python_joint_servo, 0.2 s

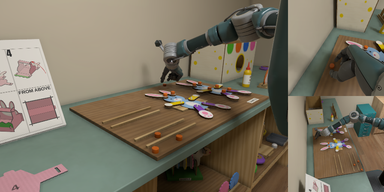R joints 94 39 -124 55 -124 57 -38, 752 -446 50, 57 -3 -82, -3 -100 1, 17, tips 15 25 124, 16 70 125, 6 44 74, -10 40 66, -22 39 60. Torso joints 619. Base. Camera 19 417 312, 69 -66 -30, -69 -72 1
arm.servo_j([1.632, 0.686, -2.156, 0.959, -2.171, 0.992, -0.658])
arm.gripper.move(0.017)
arm.move_thumb(0.015, 0.025, 0.124)
arm.move_index(0.016, 0.070, 0.125)
arm.move_middle(0.006, 0.044, 0.074)
arm.move_ring(-0.010, 0.040, 0.066)
arm.move_little(-0.022, 0.039, 0.060)
torso.move(0.619)
base.move(0.000, 0.000, 0.000)

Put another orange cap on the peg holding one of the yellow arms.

arm.servo_j([1.589, 0.658, -2.144, 0.863, -2.153, 0.927, -0.703])
arm.move_thumb(0.015, 0.024, 0.124)
arm.move_middle(0.006, 0.043, 0.074)
arm.move_ring(-0.010, 0.040, 0.065)
arm.move_little(-0.021, 0.039, 0.060)
